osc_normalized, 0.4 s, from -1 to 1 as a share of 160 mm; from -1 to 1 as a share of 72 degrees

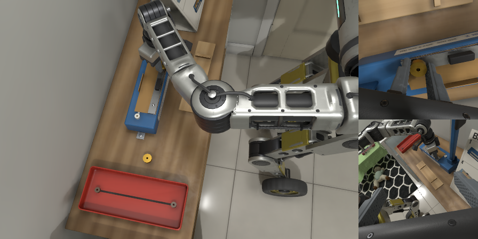R 303 -308 406, 33 79 -52, 83 -50 -23, 110. L 507 -1 72, 0 0 -100, 53 85 0, 25. Base. Camera 351 489 847, 10 -38 -92, -99 -11 -6

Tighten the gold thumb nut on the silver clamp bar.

[0.000, 0.000, 0.000, 0.000, 0.000, 0.000, -1.00, -0.001, -0.001, 0.003, 0.001, 0.001, 0.028, 0.31, 0.000, 0.000, 0.000]
